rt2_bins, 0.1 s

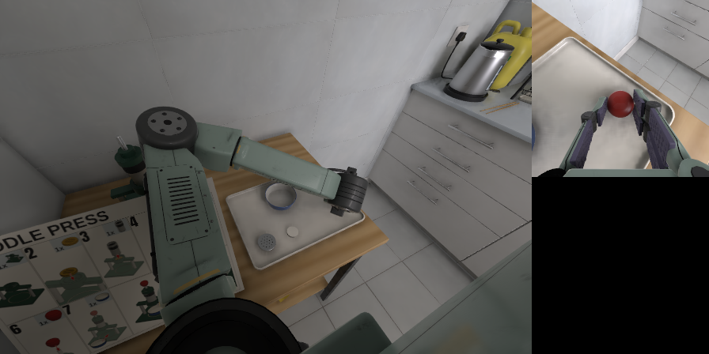R 483 -422 35, 35 -46 -82, -80 -61 0, 40. Base. Head -26 47. Camera 228 -36 576, 61 -31 -73, -45 -90 0

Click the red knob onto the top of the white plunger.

0 128 128 132 128 128 128 189 128 128 128 128 128
